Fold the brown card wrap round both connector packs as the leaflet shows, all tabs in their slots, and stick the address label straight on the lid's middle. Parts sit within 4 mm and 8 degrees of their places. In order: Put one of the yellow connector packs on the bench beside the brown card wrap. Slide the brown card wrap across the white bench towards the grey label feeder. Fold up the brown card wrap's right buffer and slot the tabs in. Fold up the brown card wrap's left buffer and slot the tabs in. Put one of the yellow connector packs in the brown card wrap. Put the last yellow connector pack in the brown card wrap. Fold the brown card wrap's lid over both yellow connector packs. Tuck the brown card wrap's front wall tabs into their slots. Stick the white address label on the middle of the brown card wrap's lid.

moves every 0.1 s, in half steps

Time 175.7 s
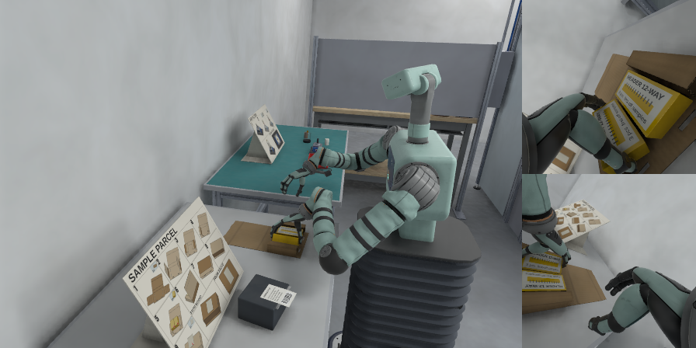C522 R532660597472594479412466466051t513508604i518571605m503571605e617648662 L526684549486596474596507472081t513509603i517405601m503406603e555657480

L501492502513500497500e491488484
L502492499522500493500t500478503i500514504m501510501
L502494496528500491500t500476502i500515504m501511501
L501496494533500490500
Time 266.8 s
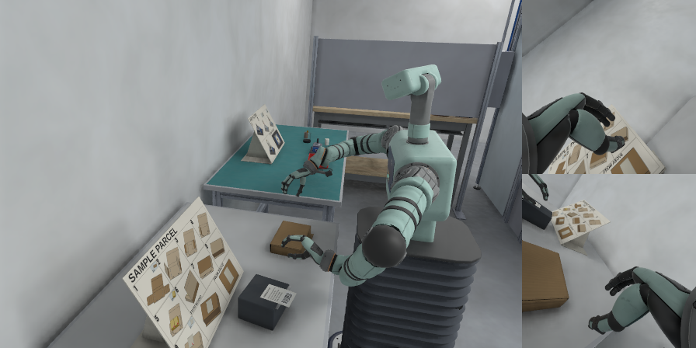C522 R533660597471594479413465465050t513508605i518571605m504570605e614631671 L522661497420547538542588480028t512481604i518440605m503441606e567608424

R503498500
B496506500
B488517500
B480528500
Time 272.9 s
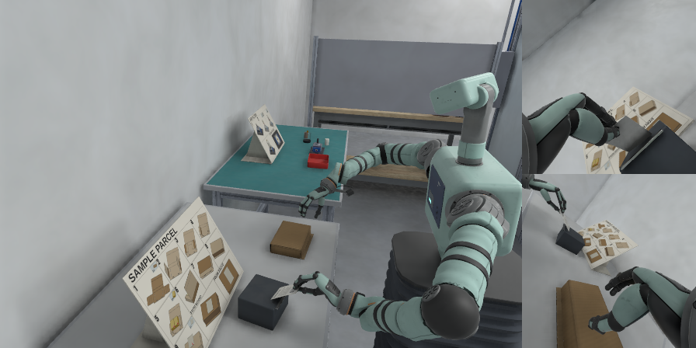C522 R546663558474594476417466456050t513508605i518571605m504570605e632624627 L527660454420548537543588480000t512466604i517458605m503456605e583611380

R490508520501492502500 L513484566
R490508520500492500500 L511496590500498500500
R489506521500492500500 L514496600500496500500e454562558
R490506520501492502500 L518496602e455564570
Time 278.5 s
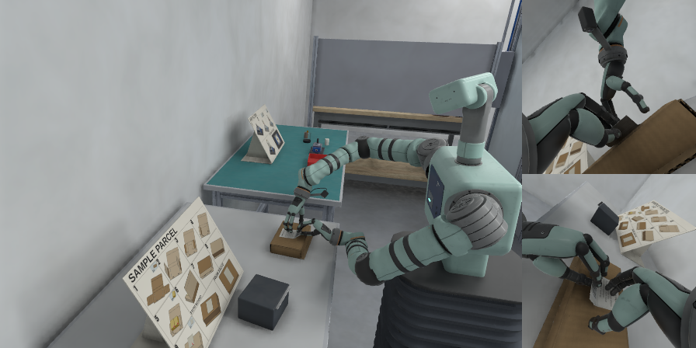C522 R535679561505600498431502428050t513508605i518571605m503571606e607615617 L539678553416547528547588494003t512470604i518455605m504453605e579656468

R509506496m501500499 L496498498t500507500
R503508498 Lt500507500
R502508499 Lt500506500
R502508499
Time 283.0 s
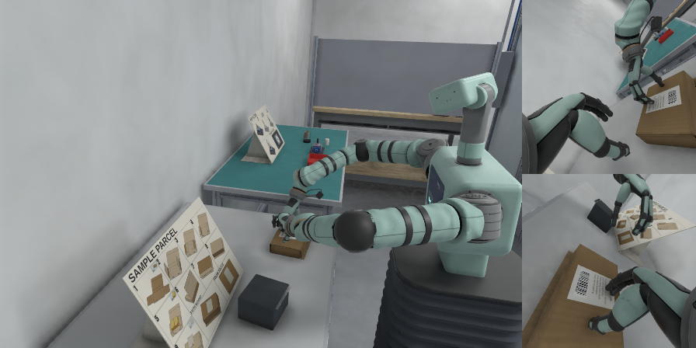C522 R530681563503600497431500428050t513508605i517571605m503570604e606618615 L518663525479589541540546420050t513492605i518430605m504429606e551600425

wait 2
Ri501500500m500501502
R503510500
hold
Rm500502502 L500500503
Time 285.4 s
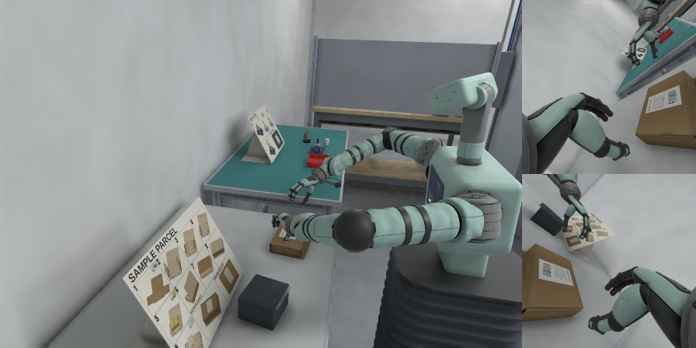C522 R539663588459589480420455460050t513508605i518570605m504571605e639610631 L518663525479589541540546420050t513492605i518430605m504429606e551600426

hold
hold
hold
R503496498
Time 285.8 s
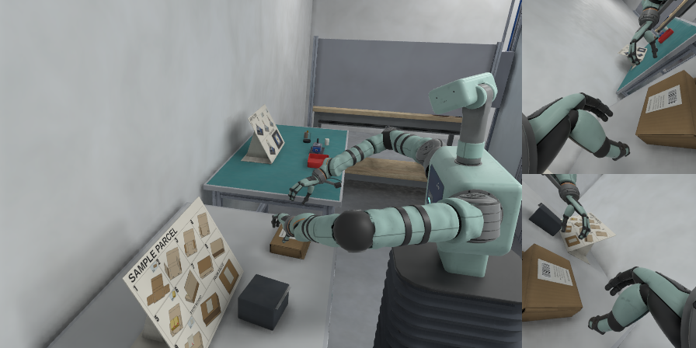C522 R539663588459589480420455460050t513508605i518570605m504571605e639610631 L518663525479589541540546420050t513492605i518430605m504429606e551600426

hold
hold
hold
hold
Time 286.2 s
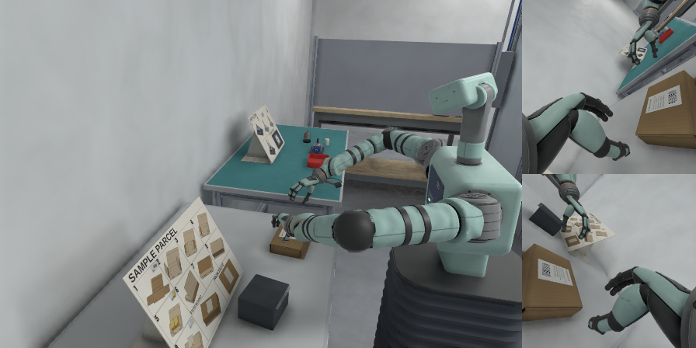C522 R539663588459589480420455460050t513508605i518570605m504571605e639610631 L518663525479589541540546420050t513492605i518430605m504429606e551600426

hold
hold
hold
hold
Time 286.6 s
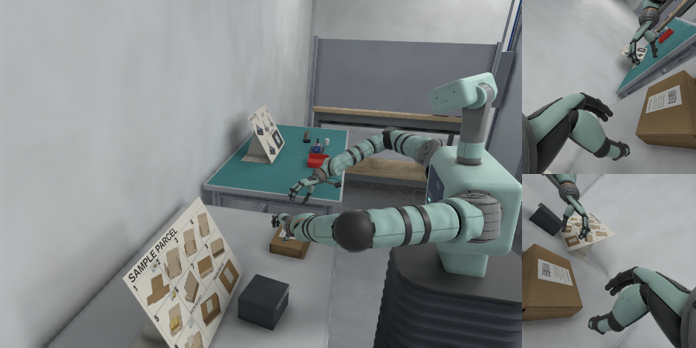C522 R539663588459589480420455460050t513508605i518570605m504571605e639610631 L518663525479589541540546420050t513492605i518430605m504429606e551600426

done
